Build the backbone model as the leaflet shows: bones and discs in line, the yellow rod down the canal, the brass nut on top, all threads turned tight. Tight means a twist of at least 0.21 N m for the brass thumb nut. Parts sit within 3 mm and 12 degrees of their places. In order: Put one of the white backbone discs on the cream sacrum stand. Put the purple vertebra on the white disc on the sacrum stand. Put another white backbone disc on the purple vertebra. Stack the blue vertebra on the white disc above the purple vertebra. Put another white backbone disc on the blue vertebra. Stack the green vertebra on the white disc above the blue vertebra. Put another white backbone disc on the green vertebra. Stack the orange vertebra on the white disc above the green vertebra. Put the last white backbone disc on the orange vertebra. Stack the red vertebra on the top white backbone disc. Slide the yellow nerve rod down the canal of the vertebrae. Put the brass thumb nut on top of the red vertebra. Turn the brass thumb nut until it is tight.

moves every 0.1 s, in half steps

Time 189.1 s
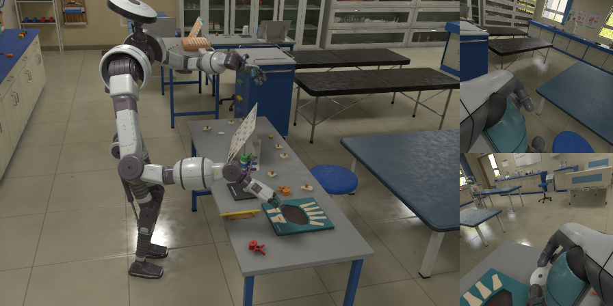C528 R562763634561573531548497412019t524530633i525585635m509556579e400737654 L560705876565571471459500409031t524477635i524406637m509446593e431697940

R460436588504494502500
R458438589505494503500
R457440591505494503500
R456442589506492500500
R456442589506492500500e478498496
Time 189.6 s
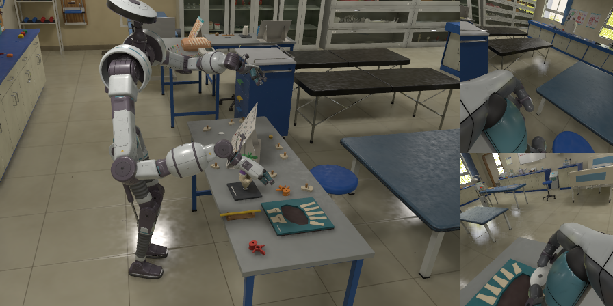C528 R551747655559573534551499414019t524530633i525585635m509556579e392739654 L560705876565571471459500409031t524477635i524406637m509446593e431697940

R454444590507492502500
R455446592507492502500
R454452593507490502500
R454452596506490500500
R454452596503490500500e495504504
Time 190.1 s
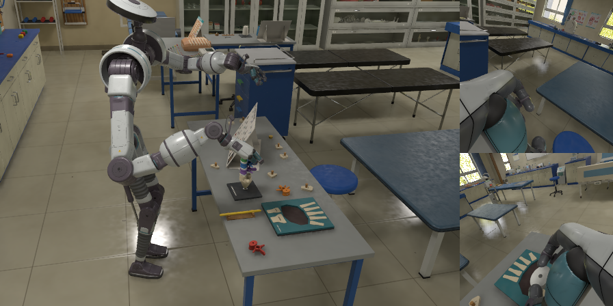C528 R538732680558571541556503417019t524530633i525585635m509556579e389740655 L560705876565571472460500409031t524477635i524406637m509446593e431697940

R452458597503490500500e500506506
R454464596502492499500e502508511
R458472595502492499500e506516519
R465478591500492497500e508518525
R473492585499494498500e509522529
